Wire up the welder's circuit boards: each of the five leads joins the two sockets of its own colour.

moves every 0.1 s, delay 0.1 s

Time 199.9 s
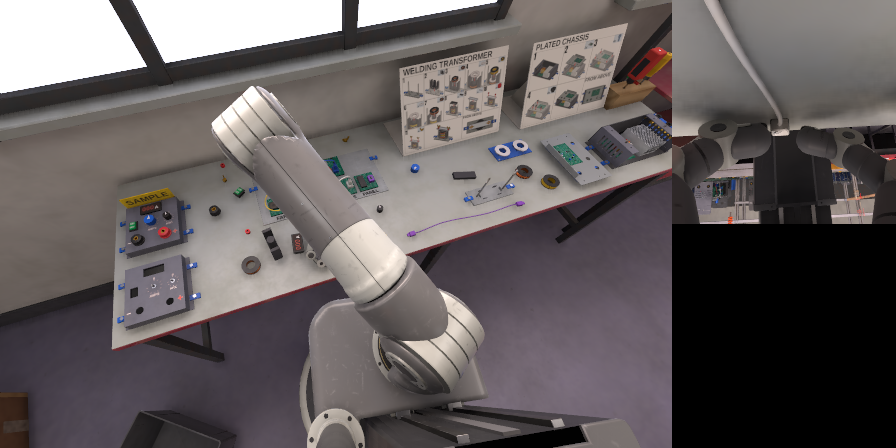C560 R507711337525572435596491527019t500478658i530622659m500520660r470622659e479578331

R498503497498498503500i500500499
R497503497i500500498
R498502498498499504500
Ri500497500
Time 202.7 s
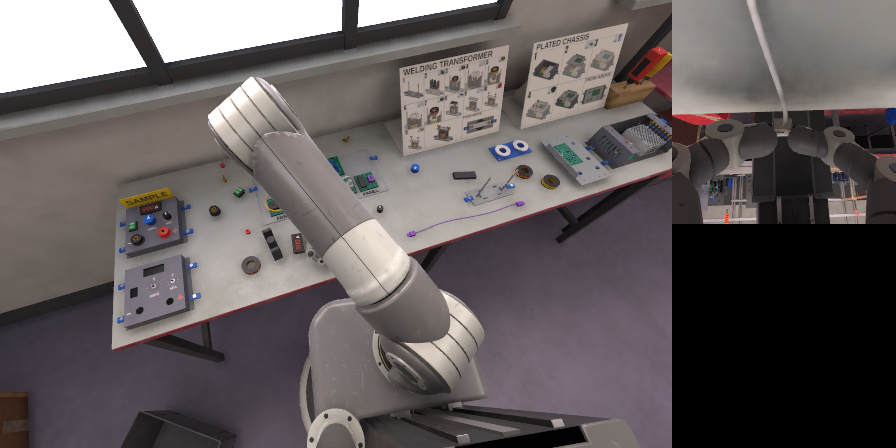C560 R506702337525572435596492528008t500483658i530618662m500513660r470613666e480570327

R500473503506510493500i500492506r500494504
R501475503508514491500i500492505m500483490r500493504
R500475504510516489500t500512493i500492505m500482489r500497502
R500474506511519488500i500492505m500481489r500497502
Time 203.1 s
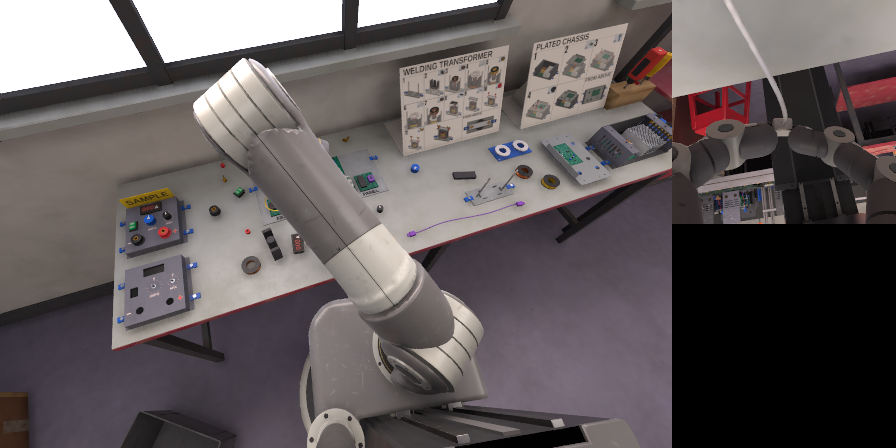C560 R506690338522577440597477506007t500483658i530608669m500513661r470607670e482560319

R500473507512522487500t500513492m500481488r500497502
R501473509513524487500i500497502m500480488r500499500
R500473510513526488500m500479487
R500474512513528489500t500514491r500499500
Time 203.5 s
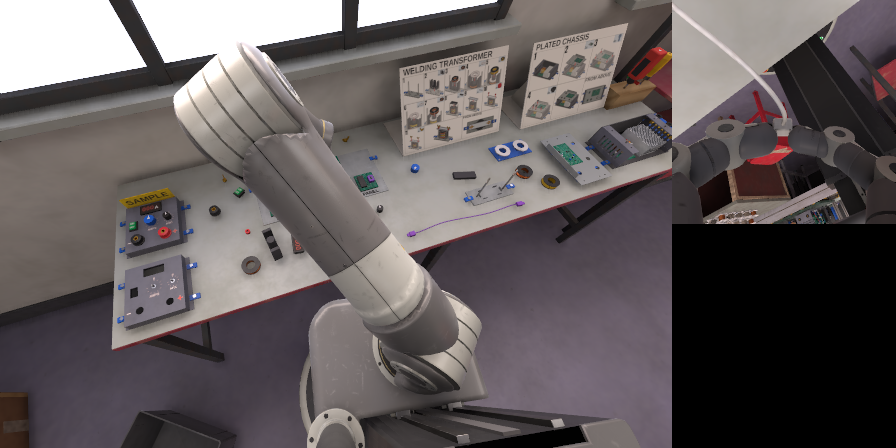C560 R506678342517585450586462465007t500483658i530603672m500513661r470605671e485549309

R500476513512530489500i500499500m500478486r500497502
R499478515511531490500
R499481517510531492500t500515490i500498501m500477485r500497502e504492488
R499483518509531493500
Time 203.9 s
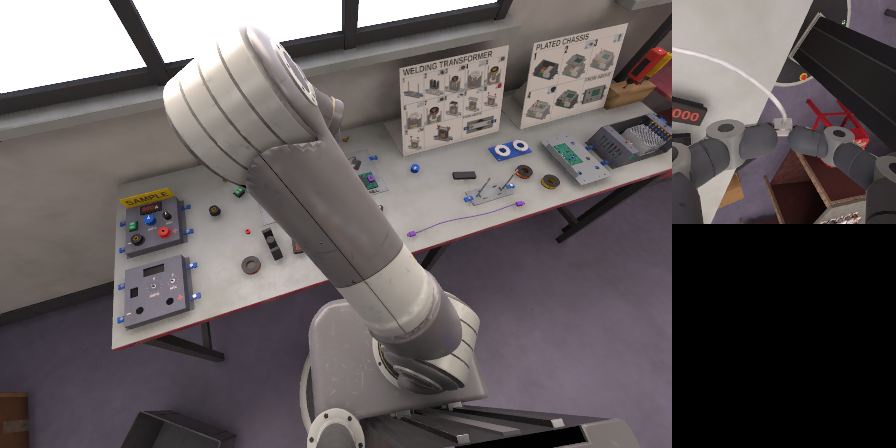C560 R506668349508591460552462424007t500483658i530601673m500513661r470602673e488543301

R498485519507532494500t500516490i500498501m500476484
R497487520506533495500
R497489521506533495500t500517489i500498501m500474483r500498501
R497491521505533496500
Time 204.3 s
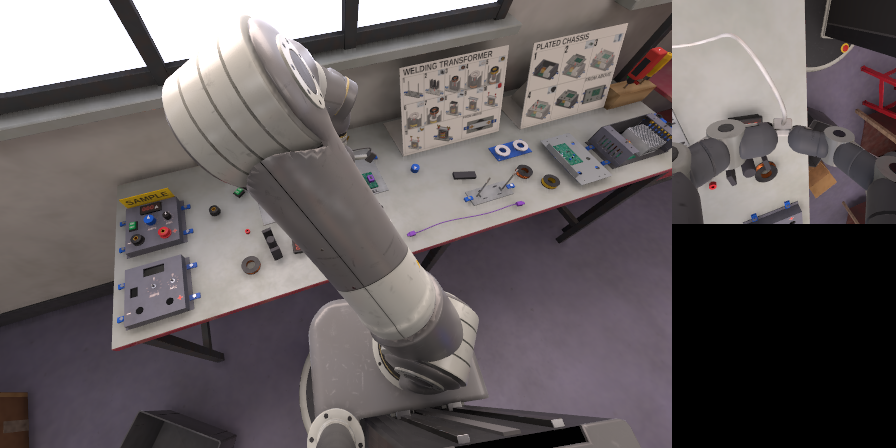C560 R504662358497595468504468405007t500483659i530599674m500513661r470601674e490541300

R496494522503534498500t500518488i500497501m500473482r500497501
R496496523501534499500
R496496522500534500500t500519487i500497501m500472480r500497501
R495497521499534501500i500498501r500497501
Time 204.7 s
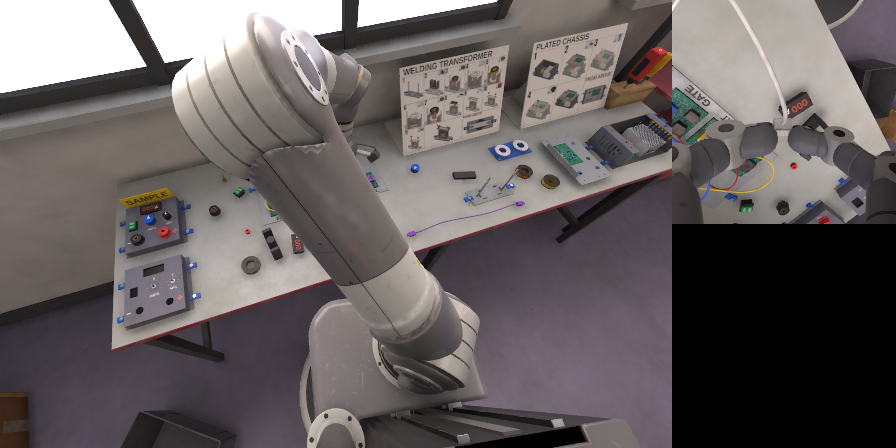C560 R502660368484596475455471416007t500483659i530596675m500513661r470598675e491542303

R494499522498533501500
R494500523496533502500
R493501523495534502500
R493501522493533503500e503508517
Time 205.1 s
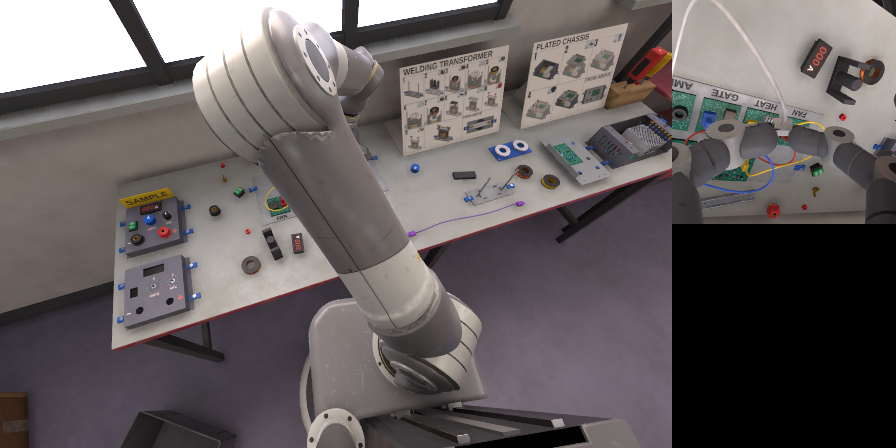C560 R499660379471594482419466452007t500483659i530595676m500513661r470595676e492545310

R493502522492532504500e504508519
R492503523490532504500e507508521
R492503523488532505500e509509521
R492505523487531505500
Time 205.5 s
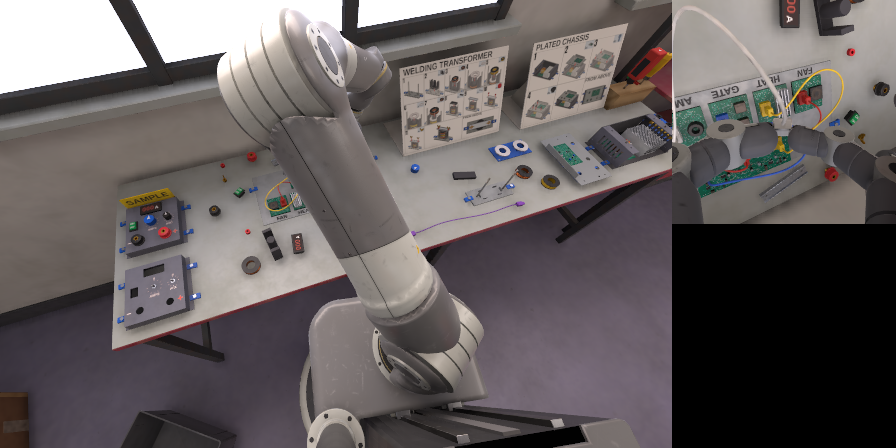C560 R495661389457589485410457502007t500483659i530595676m500513661r470595676e495549319

R491505523486530505500
R491506524484530505500
R491507524482529505500
R490509525482527505500
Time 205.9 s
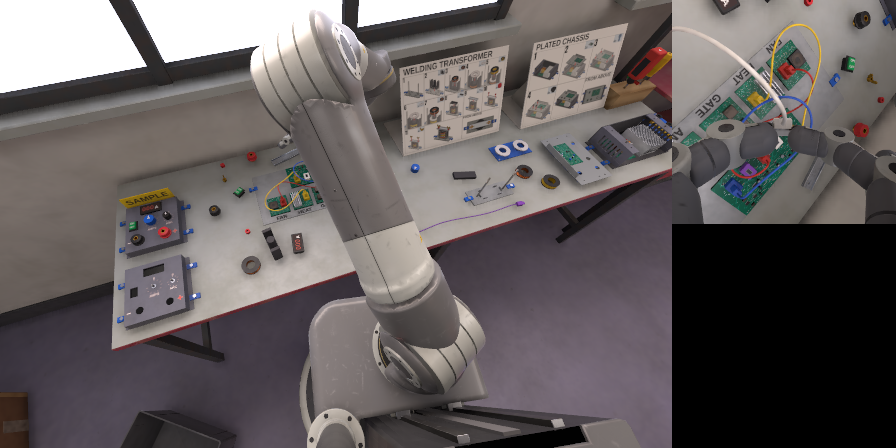C560 R490663400445582486425459552007t500483659i530595676m500513661r470595676e500555330

R490510525482526505500
R490511523481524505500
R491513522481521505500
R492514521483518504500
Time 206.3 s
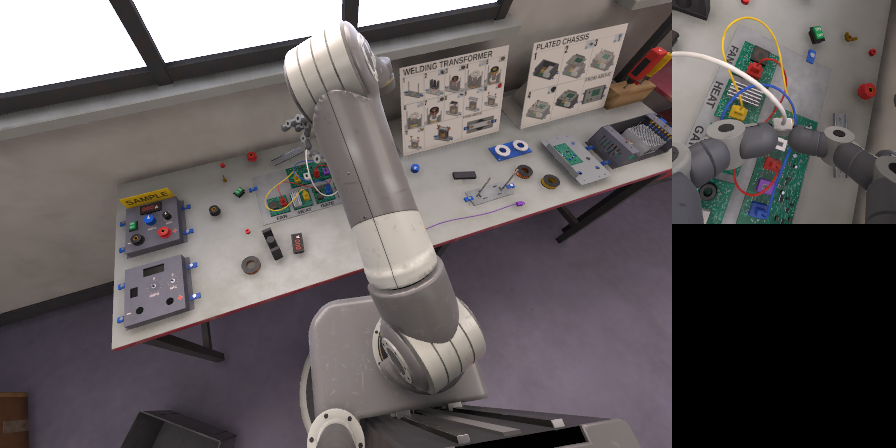C560 R485668410434574485453476585007t500483659i530595676m500513661r470595676e507563342

R493516518485516503500
R494519515487513502500
R495522513490509502500
R496526510494506502500e501525514
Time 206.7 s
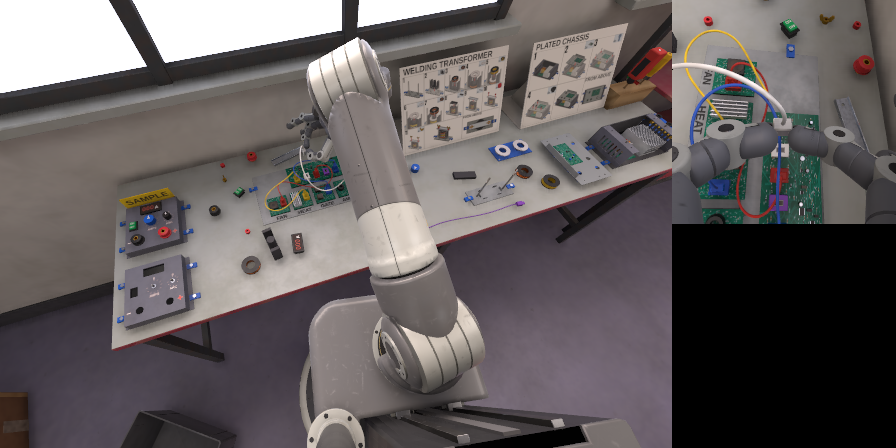C560 R482676418429568483471494596007t500483659i530595676m500513661r470595676e512574350

R497530506t500518488i500499501m500474483r500498501
R498528503t500516489m500477485
R500521502t500514490i500498501m500479487
R501512501t500513493m500480488r500498501
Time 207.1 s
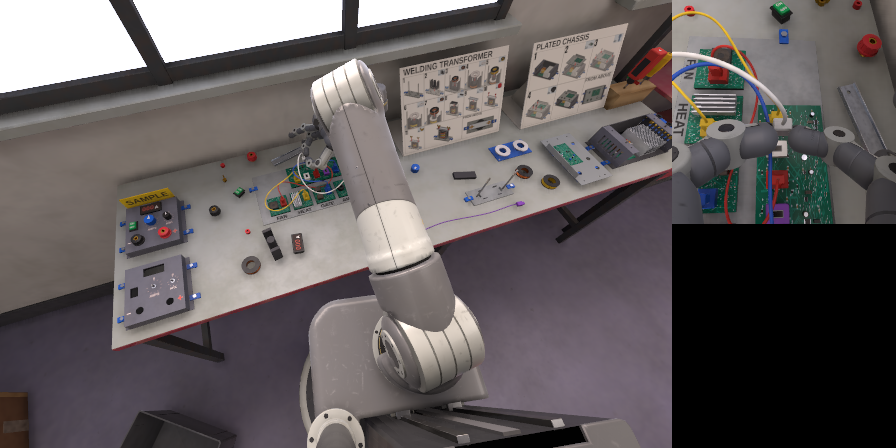C560 R481688420428567483473495596007t500483659i530594677m500513661r470594676e511583354

R500505500t500510494i500498501m500484491
Ri500499500
Rt500510494i500501500r500501500
hold
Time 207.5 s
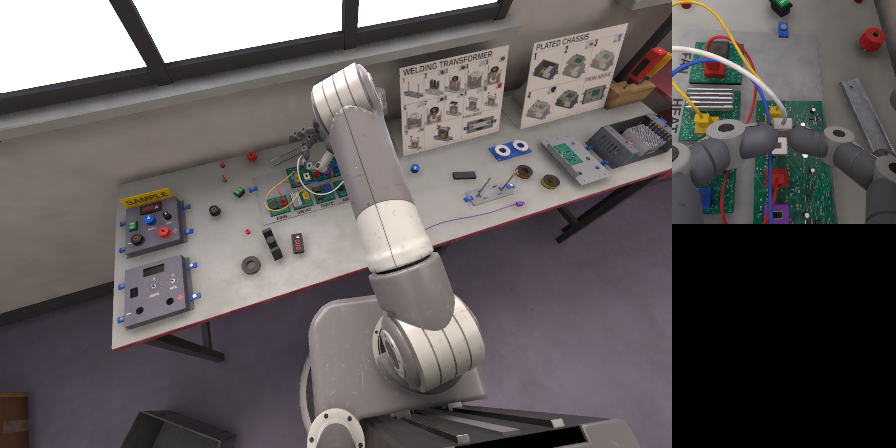C560 R481690420428567484474495596007t500483659i530593677m500513661r470593677e511584355

hold
R499502504
R497505508
R498509508499499500500
R499513504
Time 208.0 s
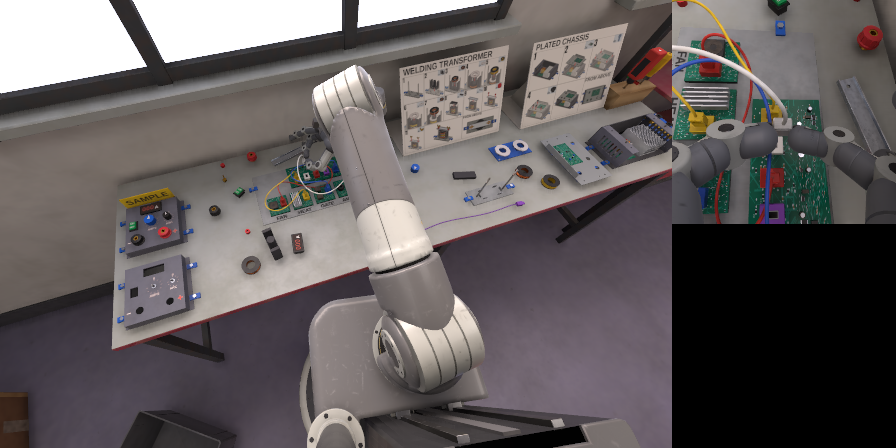C560 R480691422428567483473495596007t500483659i530594677m500513661r470594677e512587356

R500516500
R502516497500500500500
R503512494
R504508491
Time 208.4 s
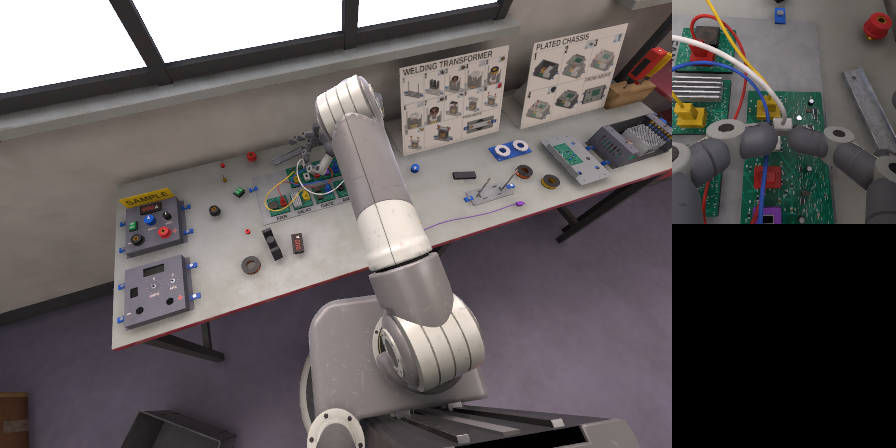C560 R481698422428567482472496596007t500483659i530594677m500513661r470594677e512591358

R503504493
R501501498
R500500500499499500500
hold
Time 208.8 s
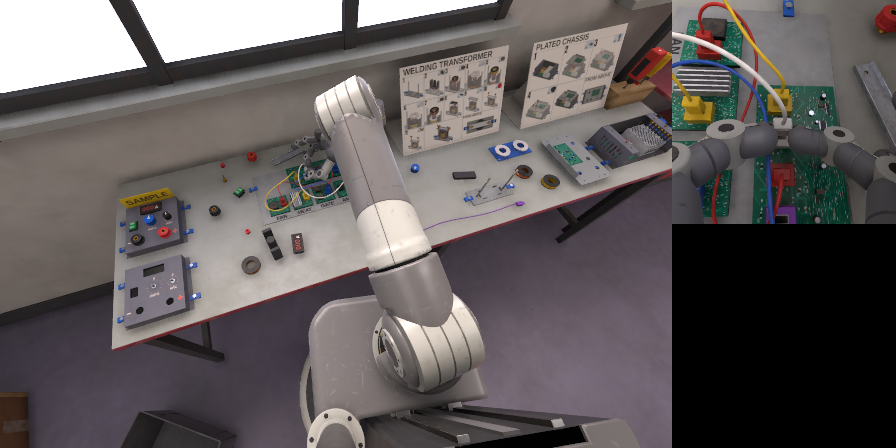C560 R482699419428567482472496596007t500483659i530594677m500513661r470594677e512591358

R500500500500500500500
hold
R500501500
R500505500
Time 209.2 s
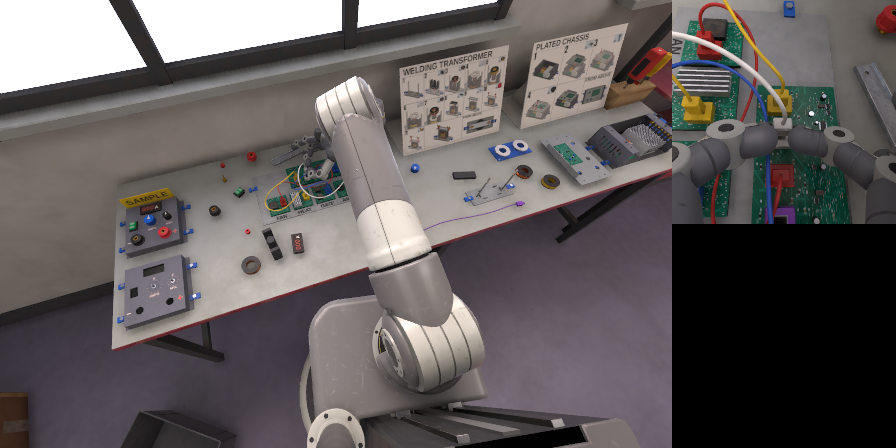C560 R482699420428567482472496596007t500483659i530594677m500513661r470594677e512591358

R500508500
R500507500
R500504501
hold
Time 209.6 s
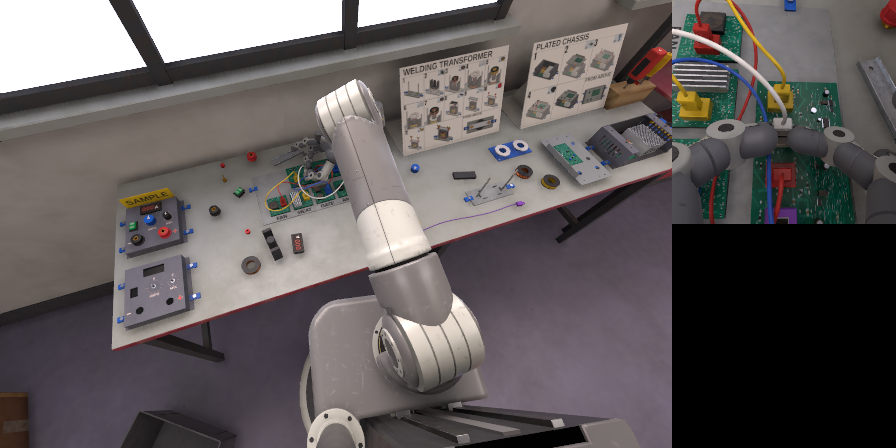C560 R482702419428567481472496596007t500483659i530594677m500513661r470594677e513594358

hold
hold
hold
hold
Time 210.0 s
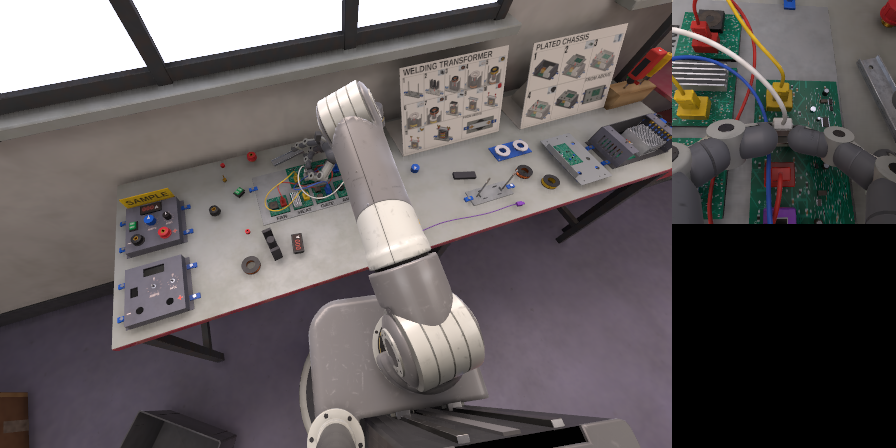C560 R482703420428567482472496596007t500483659i530594677m500513661r470594677e513594358

R500501499
R501502499
R500503499
R500504500t500511494m500483490
R499504500t500513492i500501499m500480488r500501499
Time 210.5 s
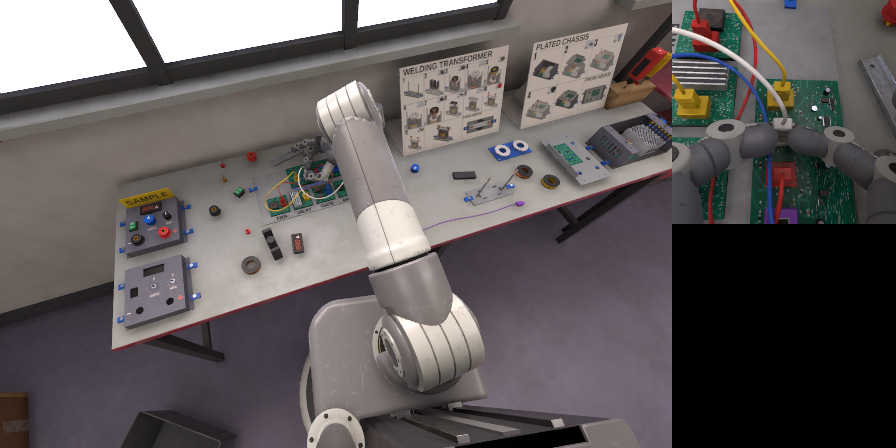C560 R482703420428567482472496596007t500483659i530594677m500513661r470594677e512594359

R499504499t500514491m500478486
R499503500t500516490m500475484
Rt500518489m500473482
Rt500519487m500471479
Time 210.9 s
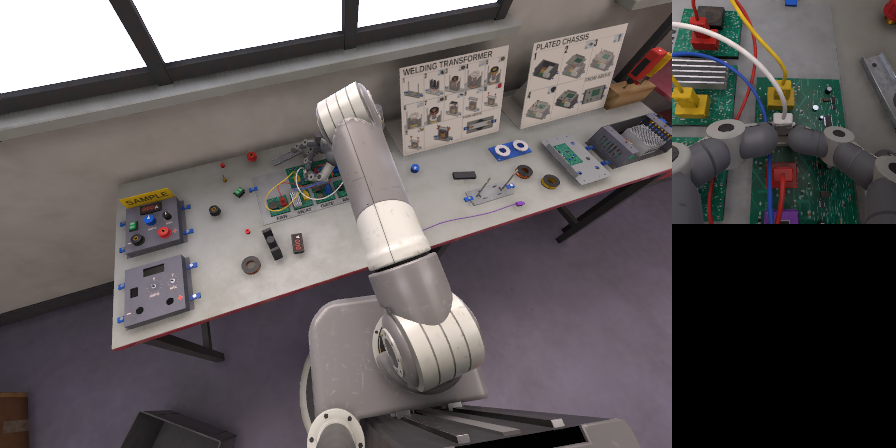C560 R481704420428567481472496596007t500483659i530595676m500513661r470595676e512595359

hold
Rt500520487m500470479
hold
R501502500500499500500
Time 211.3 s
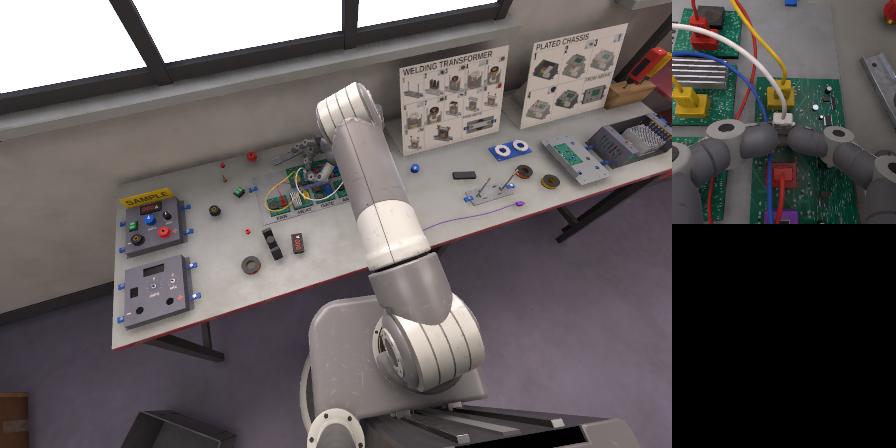C560 R481704420428567481472496596007t500483659i530595676m500513661r470595676e512595359

hold
R501502500500498500500
hold
R501502500
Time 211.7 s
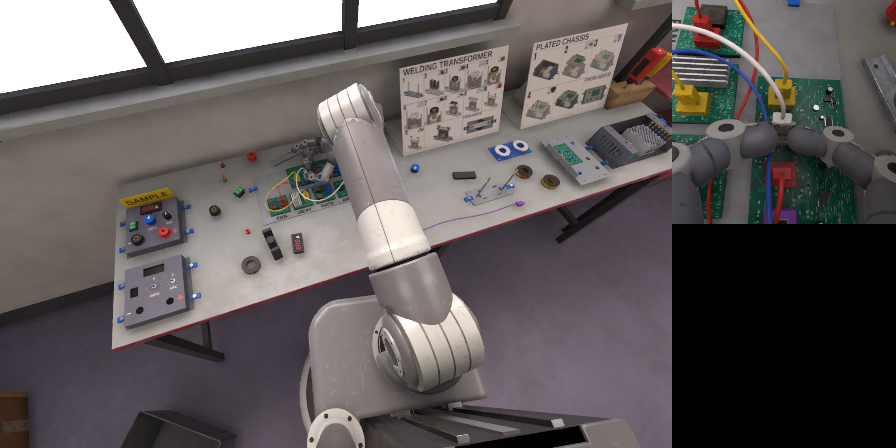C560 R482704420428567480470496595007t500483659i530595676m500513661r470595676e513596359

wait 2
R500502500
R499500500
R499498500
R499497500
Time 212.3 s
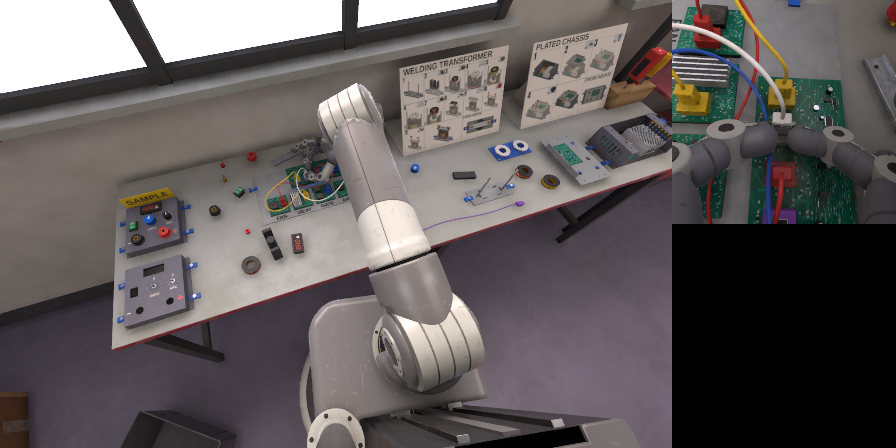C560 R482704419428567480470496595007t500483660i530595676m500512661r470595676e513595359

R499497500t500518488i500498501m500474483r500498501
Rt500515490i500494502m500480487r500494502
Rt500513492i500495502m500485491r500495502
Ri500499501r500499501
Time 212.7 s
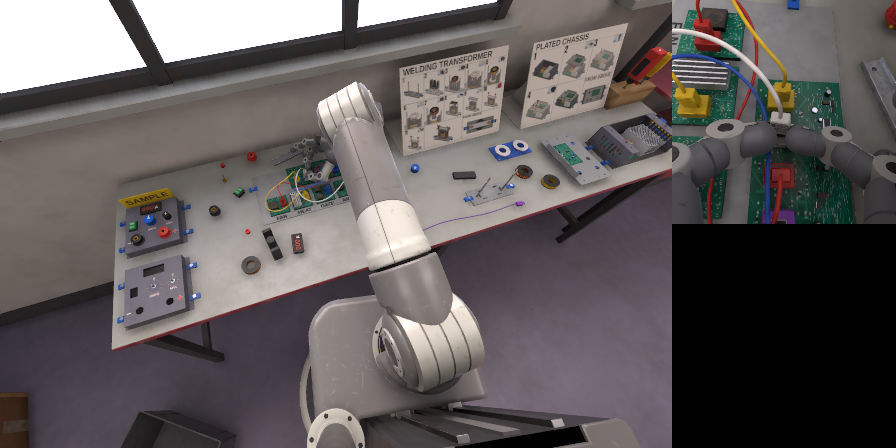C560 R481703419428567480470496595006t500482661i530591677m500511661r470591677e513595359

R501498500t500512493i500502500m500486493r500502500
R501491500t500510494i500502499m500489494r500502499
R500480499t500509494i500502499m500491495r500502499
R500468498t500508495m500492496e496478492
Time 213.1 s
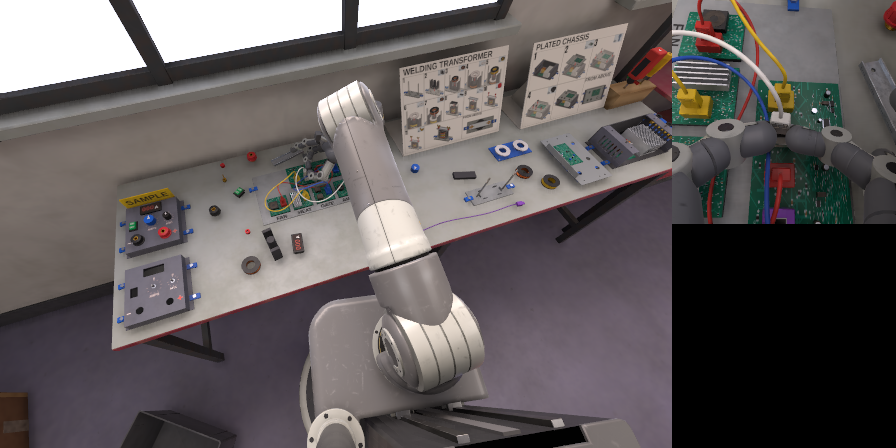C560 R482700419428567480470496595006t500482661i530592677m500511661r470592677e513591358

R501459497t500507495i500503499m500493496r500503499
R504455491500500498500t500506496i500505498m500493497r500505498
R506455484501499495500i500507496r500507496
R510464476504499490500i500508496m500493497r500508496
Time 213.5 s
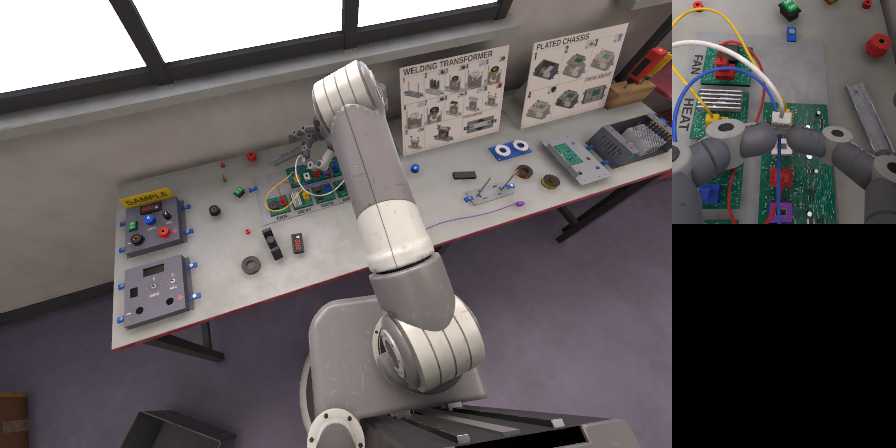C560 R483682416430569481470496595007t500482660i530597676m500512662r470597676e510575350

R512475470506499486500i500507496m500493496r500507496
R513485468506499484500t500506497i500504498m500492496r500504498e468466460
R514491470507499483500i500501500r500501500e468473459
R514495472507498483500i500498501m500492495r500498501e470479459
